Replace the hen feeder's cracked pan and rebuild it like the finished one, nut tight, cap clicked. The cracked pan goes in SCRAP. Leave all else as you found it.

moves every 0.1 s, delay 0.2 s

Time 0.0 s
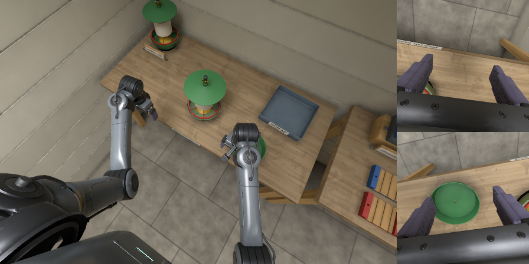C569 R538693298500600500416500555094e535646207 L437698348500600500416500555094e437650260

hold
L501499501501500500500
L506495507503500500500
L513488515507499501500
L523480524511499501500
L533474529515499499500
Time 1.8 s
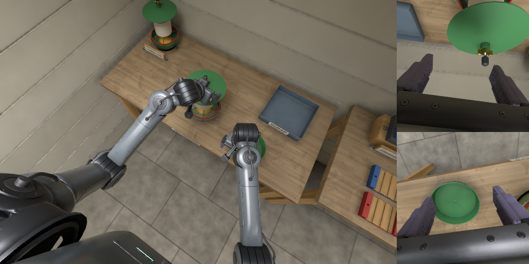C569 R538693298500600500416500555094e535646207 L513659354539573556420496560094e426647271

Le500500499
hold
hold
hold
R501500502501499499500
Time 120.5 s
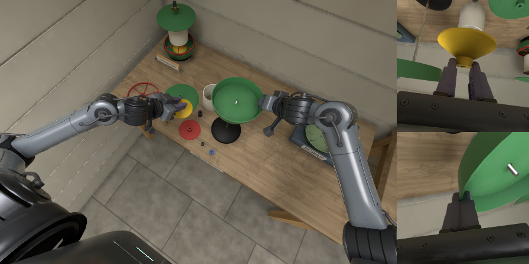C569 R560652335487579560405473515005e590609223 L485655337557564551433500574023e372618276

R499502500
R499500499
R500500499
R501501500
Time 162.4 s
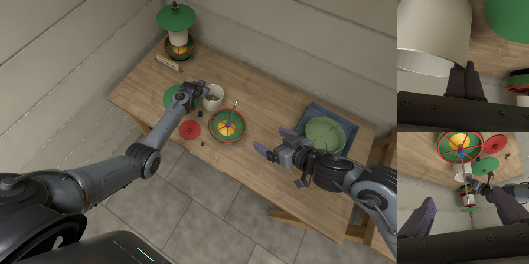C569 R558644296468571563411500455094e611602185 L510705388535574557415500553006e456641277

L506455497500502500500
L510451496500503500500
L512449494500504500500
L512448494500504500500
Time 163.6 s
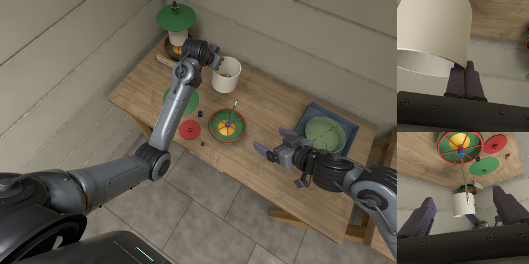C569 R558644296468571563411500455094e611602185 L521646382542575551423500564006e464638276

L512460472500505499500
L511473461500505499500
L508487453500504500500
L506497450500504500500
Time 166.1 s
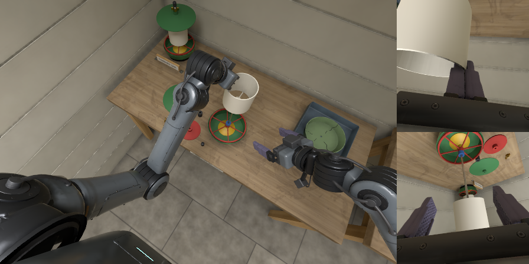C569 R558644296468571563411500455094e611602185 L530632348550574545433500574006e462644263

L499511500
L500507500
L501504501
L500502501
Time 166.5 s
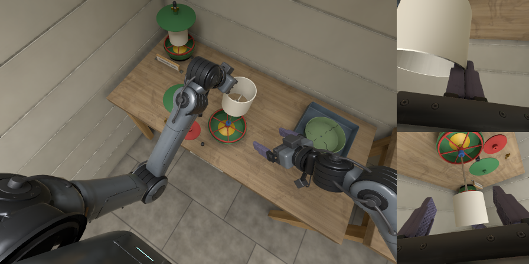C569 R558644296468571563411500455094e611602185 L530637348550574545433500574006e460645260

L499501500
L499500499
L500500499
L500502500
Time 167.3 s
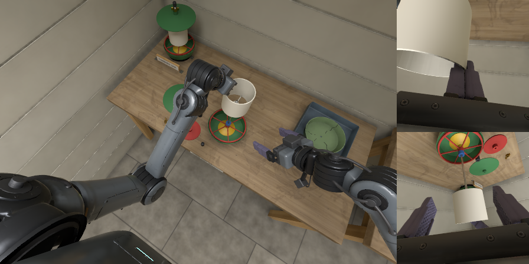C569 R558644296468571563411500455094e611602185 L530639348550574545433500574006e460645259

hold
L500500500
L500507500
L500519500
L500531500
L500538500
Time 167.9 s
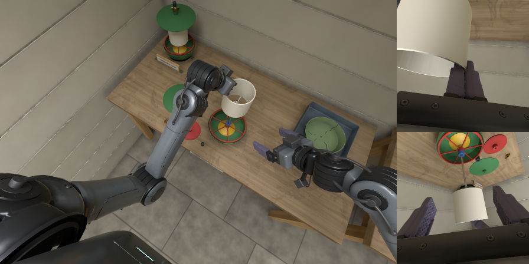C569 R558644296468571563411500455094e611602185 L530640349550574545433500574006e459646259

L500542499
L500544499
L500543500e491504491
L500542500
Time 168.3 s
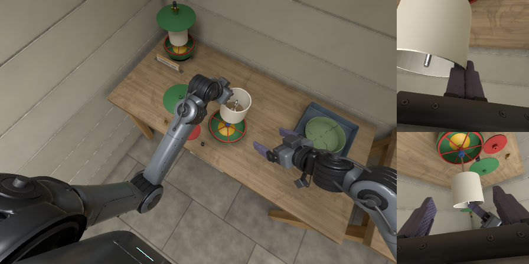C569 R558644296468571563411500455094e611602185 L530656349550574545433500574006e456648253

L499536500
L500528499
L500520499
L500513500
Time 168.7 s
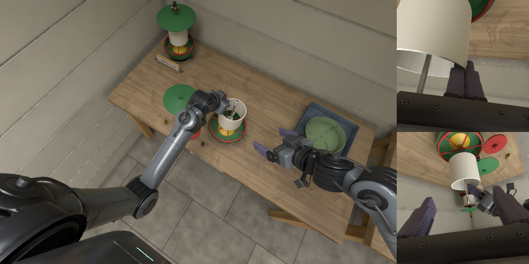C569 R558644296468571563411500455094e611602185 L530675349550574545433500574006e453649250

L500508500
L500503500
hold
hold
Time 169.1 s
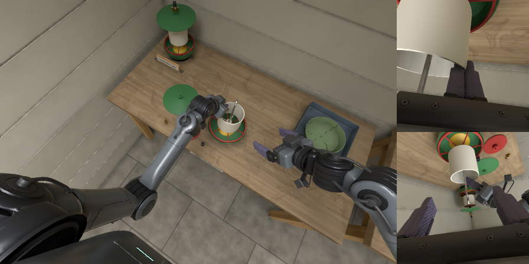C569 R558644296468571563411500455094e611602185 L530681348550574545433500574006e452650249

hold
L500500500500500500540
hold
hold
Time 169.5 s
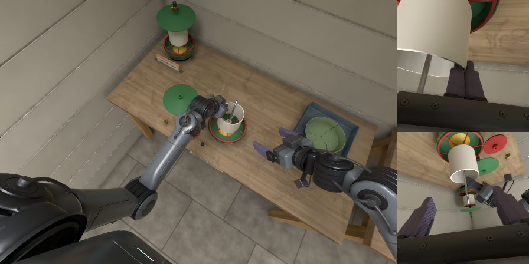C569 R558644296468571563411500455094e611602185 L530681348550574545433500574006e452650249

hold
hold
hold
hold
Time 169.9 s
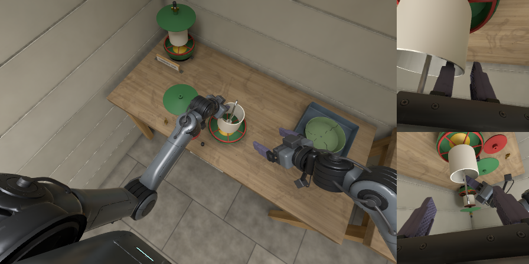C569 R558644296468571563411500455094e611602185 L530681348550574545433500574036e452650249

hold
L499494499
L496483496
L487477492500499500500
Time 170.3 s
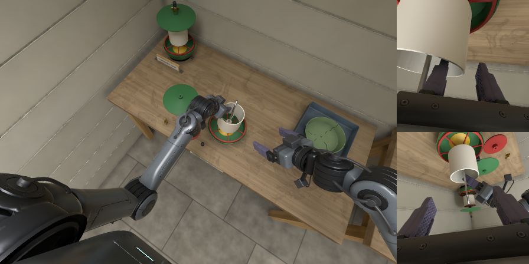C569 R558644296468571563411500455094e611602185 L530681348550574545433500574046e452650249

L476477488500498500500
L467490485501496500500
L462508485501493499500
L461525486502492499500
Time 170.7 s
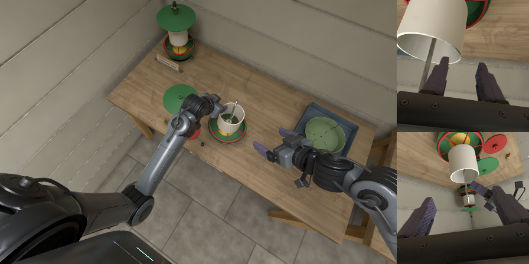C569 R558644296468571563411500455094e611602185 L523672344549574547431500573046e450650245

L465534488502492499500
L469539489502492499500e482499471
L472541490502493498500
L473541490502493498500
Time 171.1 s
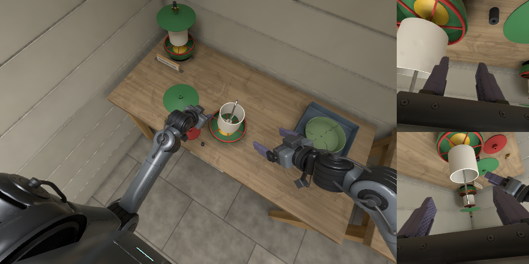C569 R558644296468571563411500455094e611602185 L506683339544572554423499564046e439652232

L472541491502493499500
L472540491502493499500
L474539491502493498500
L478533492502494498500
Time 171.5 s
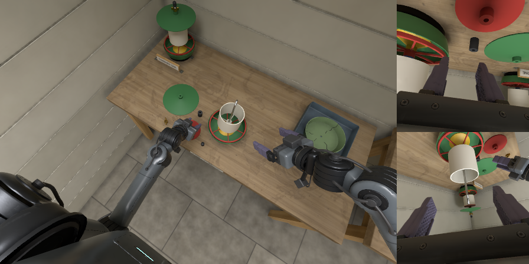C569 R558644296468571563411500455094e611602185 L494701335540569560417499555046e433651222

L483525493501496499500
L490515496
L496506499500499500500
L499501500
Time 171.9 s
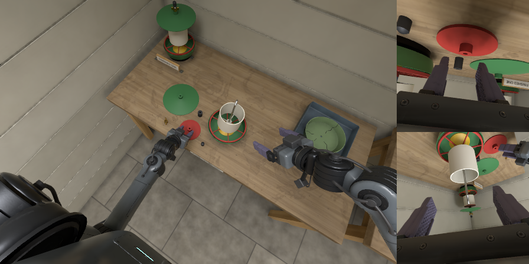C569 R558644296468571563411500455094e611602185 L485714331537567565413500549046e429649218

hold
hold
L504506507
L508512514
L509513516
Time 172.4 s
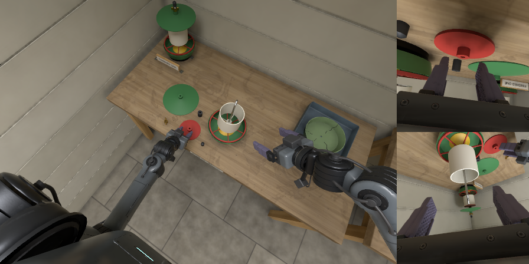C569 R558644296468571563411500455094e611602185 L485715331536567565413500549046e429649217

L507511513
L505510510
L505508509
L503505506
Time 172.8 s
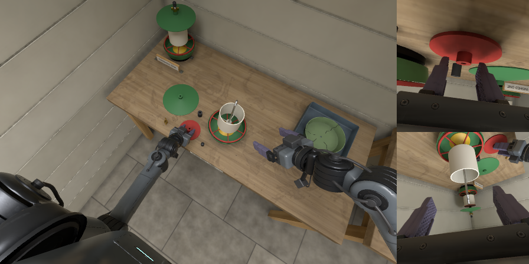C569 R558644296468571563411500455094e611602185 L488720337536567565413500549046e432651225

hold
L500500499
hold
hold
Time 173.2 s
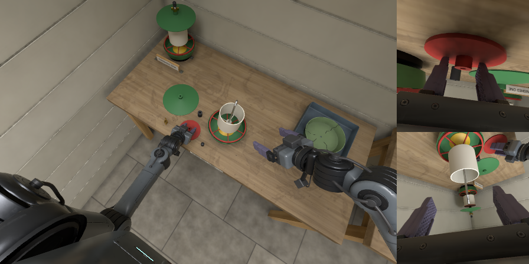C569 R558644296468571563411500455094e611602185 L489723340536567565413500549046e433652228

hold
L500500500500500500460
L500500500500500500460
L500500500500500500460
hold
L500500500500500500467
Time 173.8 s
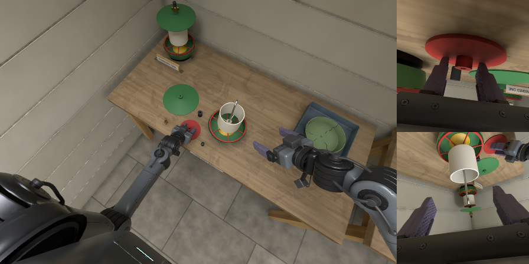C569 R558644296468571563411500455094e611602185 L490723340536567565413500549046e433652228

hold
L500493500
L501481500
L504469500500501500500
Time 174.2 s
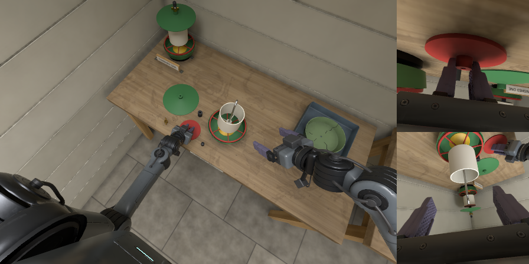C569 R558644296468571563411500455094e611602185 L490723340536567565413500549024e433652228

L507460500500502500500
L511454500500503500500
L515452500500504500500e505499496
L517452500500505500500e507499499
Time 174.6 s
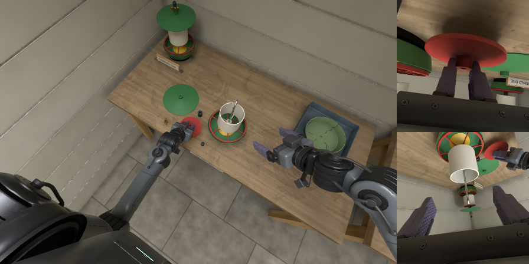C569 R558644296468571563411500455094e611602185 L491710339537567564413500550024e433651225

L517451501500505500500
L516451501500505500500
L516451500500505500500
L517450500500505500500
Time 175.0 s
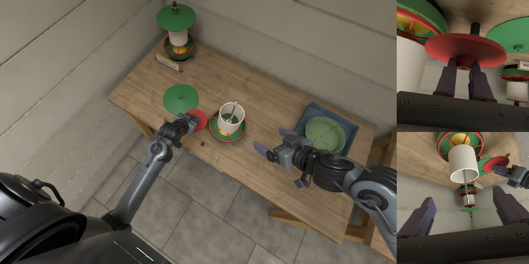C569 R558644296468571563411500455094e611602185 L498689339541567561417500556024e435651224

L517451500500505500500
L517451501500504500500
L517451500500504500500
L519452500500505500500
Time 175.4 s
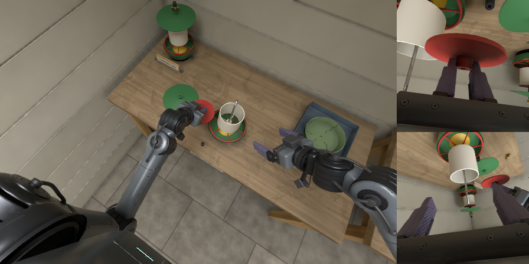C569 R558644296468571563411500455094e611602185 L505667339546568558421500562024e438652230

L524455500500506500500
L533463500500506499500
L542474501500505499500
L547486500501505500500
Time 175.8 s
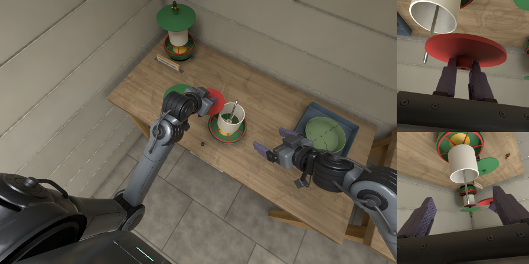C569 R558644296468571563411500455094e611602185 L514646339550568554426500568024e444652241

L547496500501505500500
L537507500500504499500
L521516499
L508516499
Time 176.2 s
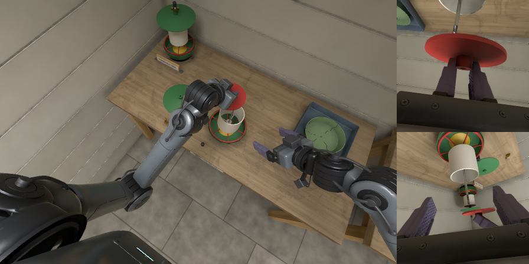C569 R558644296468571563411500455094e611602185 L533639339554567551431499573024e449649256

hold
L500502500
hold
hold
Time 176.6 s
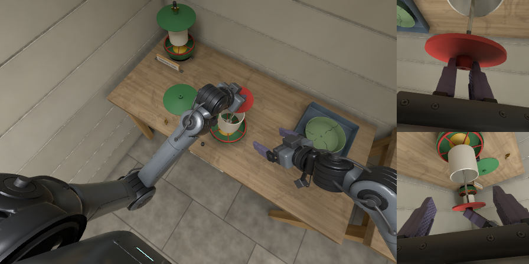C569 R558644296468571563411500455094e611602185 L539645339555567550433500574024e450649255

L500501501
L500503501
L500508500
L500512500
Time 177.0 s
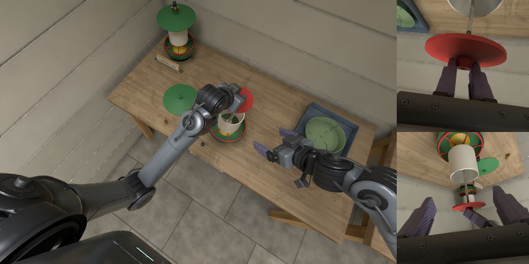C569 R558644296468571563411500455094e611602185 L539645339555567550433500574024e450649255

L500508500
hold
L500500500
hold
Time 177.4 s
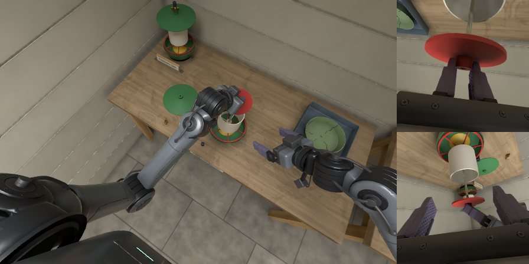C569 R558644296468571563411500455094e611602185 L539649339555567550433500574024e450650254

L499501500
L499507500
L500513500
L500513500
L500510500
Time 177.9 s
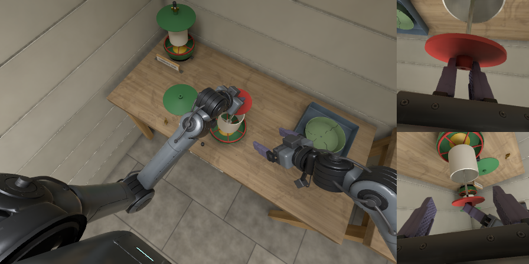C569 R558644296468571563411500455094e611602185 L539650339555567550433500574024e449650253

L500507500
L500504501
L499502501
L499501500
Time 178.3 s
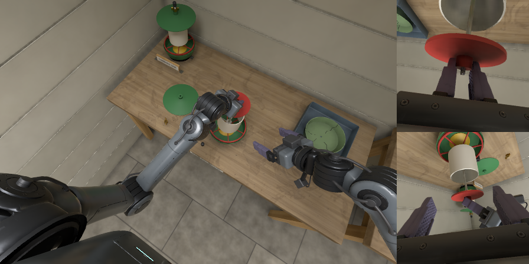C569 R558644296468571563411500455094e611602185 L539655339555567550433500574024e448650252

L499501499
L500502499
L500504499
L501504500
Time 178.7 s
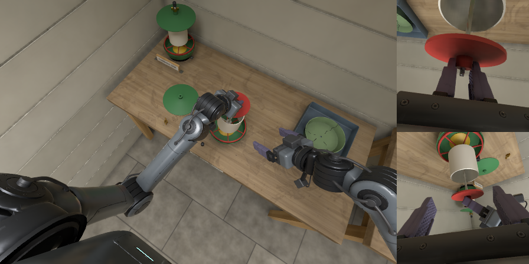C569 R558644296468571563411500455094e611602185 L539655339555567550433500574024e448650251

hold
L500500501
hold
hold
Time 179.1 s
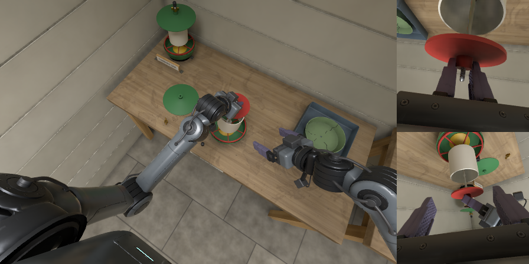C569 R558644296468571563411500455094e611602185 L539657339555567550433500574024e448650251

hold
hold
L500515500
L500530500
L499534499e497502489
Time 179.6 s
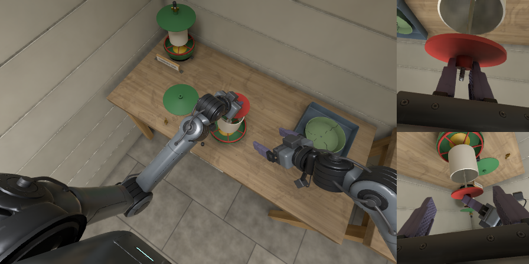C569 R558644296468571563411500455094e611602185 L539657339555567550433500574024e448650251

L500530499
L500522500
L499514501
L499507500
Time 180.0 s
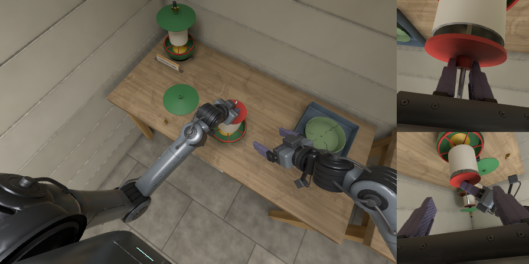C569 R558644296468571563411500455094e611602185 L539671339555567550433500574024e447651247

hold
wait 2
L500500500500500500522
hold
hold
